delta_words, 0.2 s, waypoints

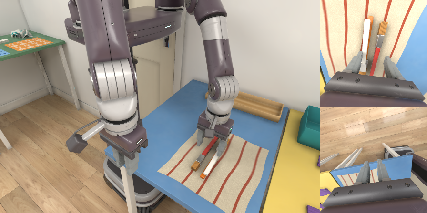R -77 369 287, 0 100 1, -79 -1 61, 24. L 167 477 445, 0 100 0, -80 -1 60, 62. Base. Camera 518, 0 58 82, 100 0 0

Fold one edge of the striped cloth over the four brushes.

R right 0 L right 5 down 1 near 5 tipaway 0 B500500500
